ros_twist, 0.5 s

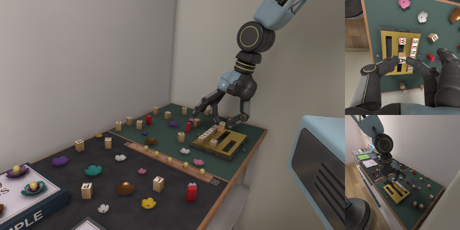R 617 248 101, 7 17 -98, 43 88 19, 13, tips 0 -20 175, 30 95 176, 0 17 177, -30 95 176. Base. Camera -102 374 394, 93 6 -37, 9 -99 6

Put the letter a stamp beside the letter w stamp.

twist: {linear: {x: -0.017, y: 0.017, z: -0.035}, angular: {x: 0.00, y: 0.00, z: -0.24}}
gripper: {position: 0.000}
thumb: {thumb_x: 0.000, thumb_y: 0.000, thumb_z: 0.000}
index: {index_x: 0.000, index_y: 0.000, index_z: 0.000}
middle: {middle_x: 0.000, middle_y: 0.000, middle_z: 0.000}
ring: {ring_x: 0.000, ring_y: 0.000, ring_z: 0.000}
cmd_vel: {linear: {x: 0.000, y: 0.000}, angular: {z: 0.000}}
